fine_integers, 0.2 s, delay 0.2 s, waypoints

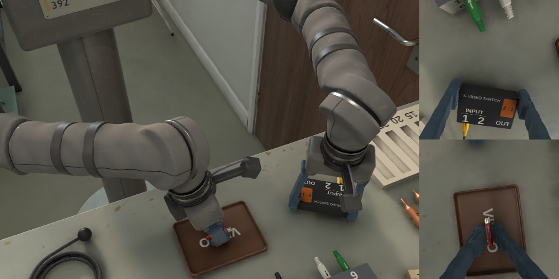R 638 30 24, 2 26 -97, 100 -10 0, 9. L 687 224 30, -4 3 -100, -67 -74 0, 89. Camera 967 -157 666, -60 32 -73, 48 88 -1
63812,2958,2392,-21858,-19845,-2837,948,68743,22405,2983,-29147,11198,733,8900

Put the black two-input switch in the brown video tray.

63845,2944,6804,-21804,-19840,-2844,761,68730,22197,11734,-30408,7012,714,7917
